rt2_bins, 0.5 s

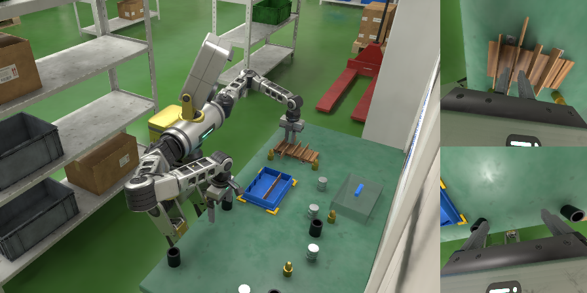R 291 -201 142, 0 0 -100, 0 -100 0, 110. L 304 458 64, 0 0 -100, 100 -1 0, 19. Base. Camera 758 -1018 1059, -41 71 -57, 86 51 1

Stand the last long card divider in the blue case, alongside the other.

0 128 128 128 128 128 128 0 128 128 108 128 128 128 210 128 128 128
